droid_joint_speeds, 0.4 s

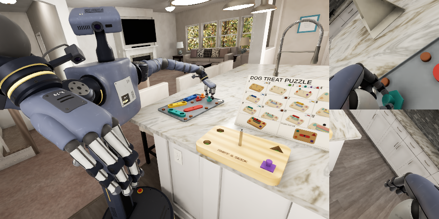R joints 45 124 -29 123 112 -58 14, 366 -439 1233, 0 0 -100, 100 0 0, 96, tips 15 -12 123, 21 106 124, 4 106 125, -13 107 122, -28 104 102. L joints 77 90 -96 66 134 -56 -71, 431 637 970, 0 0 -100, -87 49 0, 5, tips 15 -33 124, 16 -62 125, 7 -43 70, -10 -40 62, -21 -40 55. Torso joints 759. Base. Camera 540 -584 1409, -35 85 -40, 94 34 -9

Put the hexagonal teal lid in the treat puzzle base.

[-0.01, 0.00, 0.00, 0.00, 0.00, 0.00, 0.00, 0.00, 0.000, 0.000, 0.000, 0.000, 0.000, 0.000, 0.000, 0.000, 0.000, 0.000, 0.000, 0.000, 0.000, 0.000, 0.000, -0.02, 0.19, 0.20, 0.88, -0.76, 0.41, 1.23, 1.00, 0.000, 0.000, 0.000, 0.000, 0.000, 0.000, 0.000, 0.000, -0.008, 0.000, -0.002, -0.007, -0.001, 0.001, -0.005, 0.000, 0.000, 0.000, 0.000]
